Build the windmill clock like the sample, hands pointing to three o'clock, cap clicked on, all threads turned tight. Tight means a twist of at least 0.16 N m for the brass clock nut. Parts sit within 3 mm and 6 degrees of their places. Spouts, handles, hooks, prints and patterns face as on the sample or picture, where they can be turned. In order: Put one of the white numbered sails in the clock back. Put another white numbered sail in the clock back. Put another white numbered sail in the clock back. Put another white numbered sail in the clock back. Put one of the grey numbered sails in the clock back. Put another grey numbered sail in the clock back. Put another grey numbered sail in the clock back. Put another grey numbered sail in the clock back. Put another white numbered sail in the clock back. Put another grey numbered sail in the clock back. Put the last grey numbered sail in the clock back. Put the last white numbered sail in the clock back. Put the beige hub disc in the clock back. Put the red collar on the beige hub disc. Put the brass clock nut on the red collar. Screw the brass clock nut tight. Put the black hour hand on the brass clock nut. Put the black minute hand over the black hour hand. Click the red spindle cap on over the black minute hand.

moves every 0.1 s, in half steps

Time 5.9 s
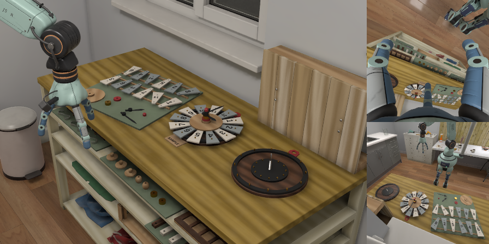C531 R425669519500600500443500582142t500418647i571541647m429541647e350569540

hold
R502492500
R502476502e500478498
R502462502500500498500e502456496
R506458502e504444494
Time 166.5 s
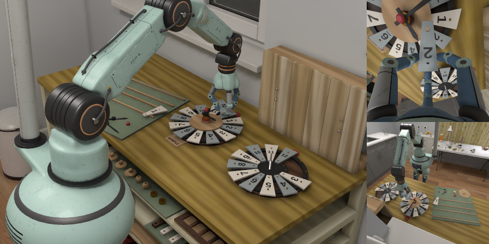C531 R538714625501600499594499467039t500473646i524513646m476514646e489605570

R579516425498456498500
R577516425498456498500
R577516425498456498500
R577516425498456500500
R579516425498456500500
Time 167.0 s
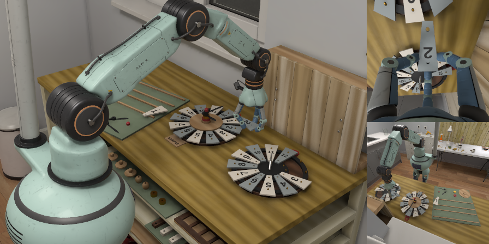C531 R560719604502600499600498508039t500473646i524513646m476514646e501609560

R579516425498456498500
R577516423498456498500
R577516423498456498500
R579516425498456498500
R577516427498456498500
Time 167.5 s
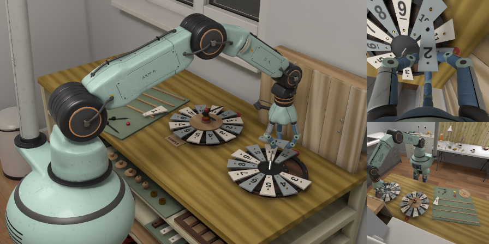C531 R579723585503600499590498544039t500473646i524513646m476514646e512617550

R577518427498456498500
R571528431498460498500t501511496i486490493m508494497
R560540440498466498500
R537542465498478500500
R515536487
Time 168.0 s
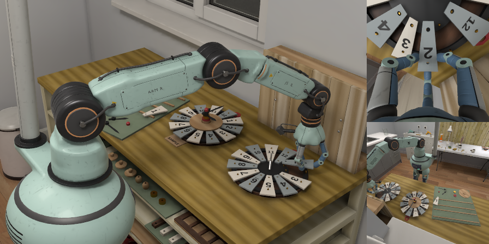C531 R598731566504600499567498574039t500473646i523514646m475514646e520634541

R504522498500498498500
hold
hold
hold
R498504500500498500500
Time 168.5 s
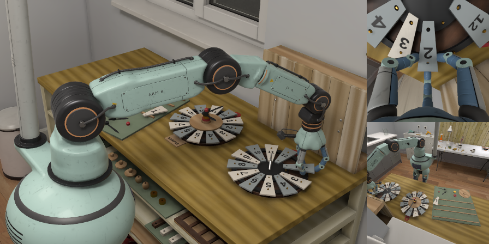C531 R598734566504600499567498574039t500473646i523514646m475514646e521636541

R496508500498498500500
R498510500t501511496i488489494m509496497
R500510500
R500508500
R500504500
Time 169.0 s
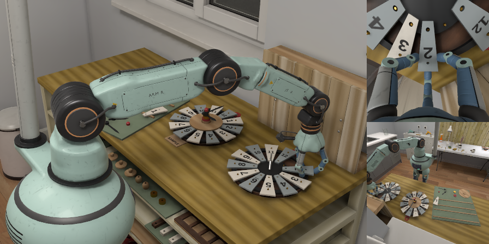C531 R598736566504600498566498575039t500473646i524514646m476514646e521638541

R500502500
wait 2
Rt501509497i491492496m506496498
Rt500503499i497497499m502499499
Rt500499500i501500500m499501500
Rt500497500i503501500m497502500
Rt500496500i503502500m497502500
hold
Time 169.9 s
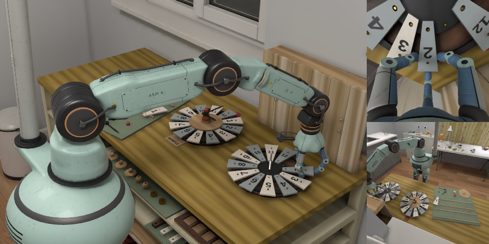C531 R598737566504600498566498575045t500470646i526515646m473516646e521638541

Ri502501500
Ri502501500
R500498500
R500486500i502501500
R500466500
R496438504500498500500
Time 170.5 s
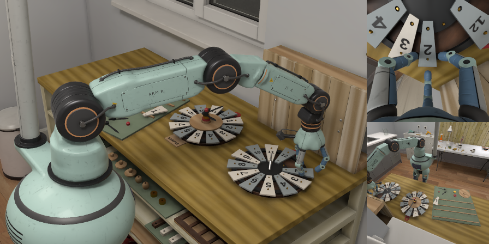C531 R598733566505600498566498575049t500468646i528516646m472516647e520635541

R488416512t500499500
R465422531500494502500i500500501m499500500
R442442550500488502500
R428468561500486502500
R419486567500486502500
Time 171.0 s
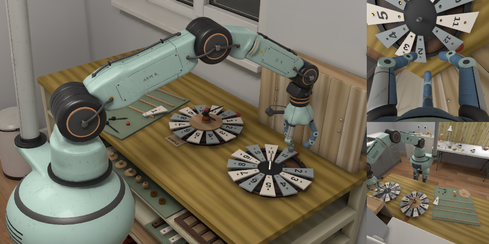C531 R587716576504600499560498580050t500467646i529517647m471516647e513615545

R417496571500484502500
R419498571500484502500
R419498569498486502500
R417496571500484502500
R417496571500484502500
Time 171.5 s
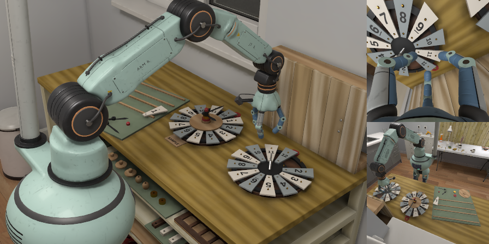C531 R564715595504600499548499588050t500467646i529517647m471516647e502605555

R419496571500486502500
R419496569500486502500
R419496569500484502500
R417496571500484502500
R417498569500484502500
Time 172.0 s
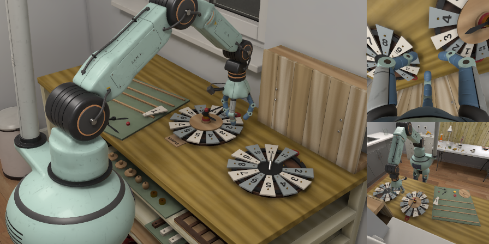C531 R542714615503600499534500594050t500467646i529517647m471516647e491601565

R417498571500484502500
R419496571502486502500
R419496571502486502500
R417496569500484502500
R417498569500484502500
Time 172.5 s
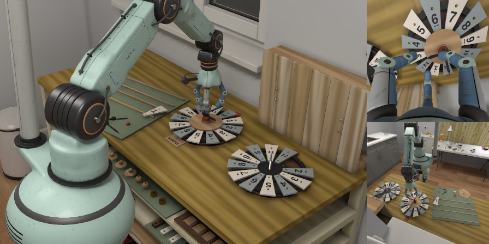C531 R522713632502600499522500598050t500467646i529517647m471516647e479601575

R417498571500484502500
R419496571500484502500
R419496569500486502500
R417498569502486502500
R417498571502484502500
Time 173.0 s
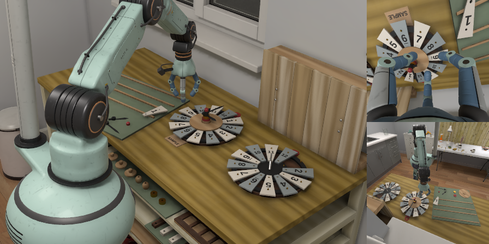C531 R497712653501600499506501600050t500467646i529517647m471516647e468606585

R417498569500484502500
R419504569500484502500
R430528561502486500500
R442556550502490500500
R465578531502494502500
